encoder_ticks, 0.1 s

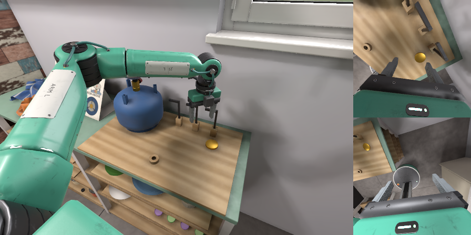R joints 145 40 -114 101 -48 98 -126, 488 -208 435, 0 0 -100, 0 -100 0, 110. L joints 105 38 -105 92 -78 84 -80, 634 203 164, 0 0 -100, 74 -67 0, 76. Torso joints 566. Base. Head 29 38. Camera 131 42 569, 69 38 -62, 48 -88 0
3698,2509,755,3192,1498,3161,618,110,3247,2480,854,3095,1160,3006,1132,76,566,0,0,2048,2374,2480

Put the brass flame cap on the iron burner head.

3697,2509,754,3193,1498,3161,618,110,3203,2430,840,3075,1135,2961,1201,79,567,0,0,2048,2374,2480
